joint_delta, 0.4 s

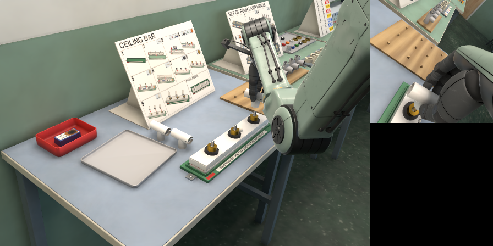R joints 46 18 95 -26 -86 42, 433 -482 141, 1 -1 -100, -6 -100 1, 23, tips 19 32 149, 31 74 150, 8 75 150, -13 51 68. Torso joints 729. Base. Camera 57 527 624, 47 -73 -50, -82 -57 7

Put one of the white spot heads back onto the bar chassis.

R501491499500503501485t501513497i499492498m500495498r500500500 B500500500
